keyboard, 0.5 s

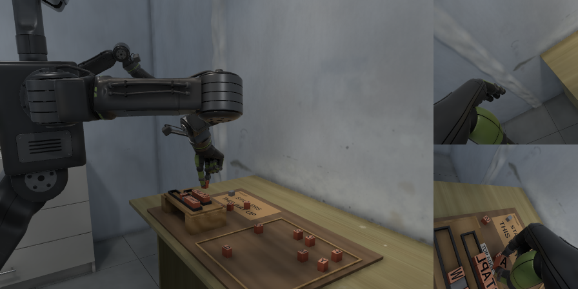R -41 333 1031, -1 100 -4, 38 5 92, 9, tips 15 30 124, 15 62 125, 7 46 63, -10 42 56, -22 42 51. L -282 107 1430, -1 100 0, -81 -1 -59, 96, tips 15 12 123, 21 -106 124, 4 -106 125, -13 -107 122, -28 -104 102. Base. Camera 462, 0 20 98, 100 1 0

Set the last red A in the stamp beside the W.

R> a64 r2 s3 k3 e31 j2 x9
